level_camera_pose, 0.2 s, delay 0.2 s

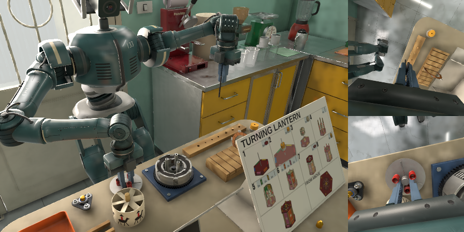R -147 609 616, 0 100 0, 79 0 61, 19. L 194 395 959, 0 100 1, 69 0 -72, 5. Base. Camera 1456, 0 51 86, 100 -1 0
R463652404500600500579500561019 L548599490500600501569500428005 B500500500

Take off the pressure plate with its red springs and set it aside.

R463653404500600500579499561010 L548599490500600501569500428000
